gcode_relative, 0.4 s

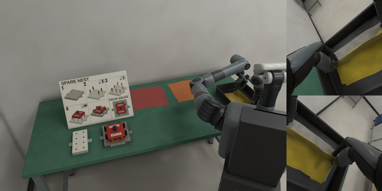R 497 -6 868, -20 27 -94, 57 -75 -33, 0, tips 14 37 124, 24 50 125, 6 45 64, -14 43 56. L 654 111 868, -21 27 -94, -57 74 35, 0, tips 17 -40 122, 24 -54 123, 6 -45 63, -14 -43 57. Base. Camera -800 132 1778, 73 36 -58, 41 -91 -6

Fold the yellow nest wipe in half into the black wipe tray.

T1 G91 G1 X2.9 Y-5.0 Z-8.8 A1.4 B1.4 C0.1 S0.3
T2 G91 G1 X3.4 Y-5.6 Z-9.0 A1.4 B0.9 C0.0 S0.0
